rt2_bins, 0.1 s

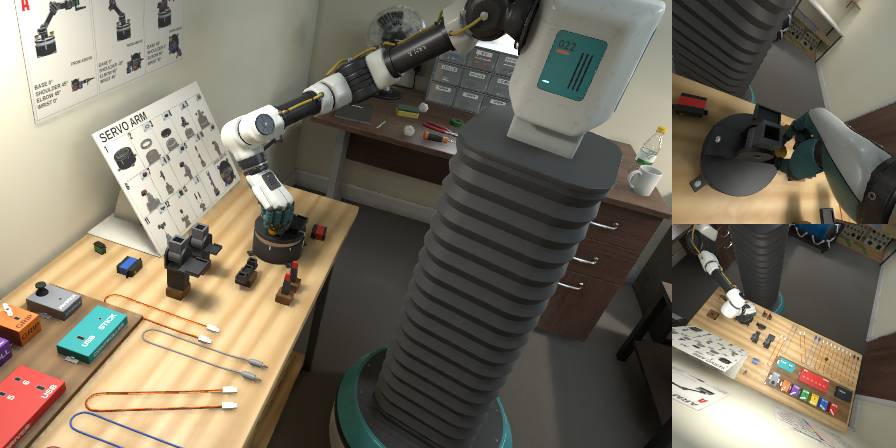R 298 -448 96, 0 1 -100, 5 100 1, 9, tips 11 30 125, 18 63 126, 6 45 69, -10 41 62, -21 41 56. Base. Camera 1099 76 758, -76 -35 -55, -51 84 17

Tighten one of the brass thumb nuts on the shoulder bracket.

0 128 128 128 128 128 128 255 126 117 131 126 139 131 128 128 128 128 128 128 128 128 128 128 128 128
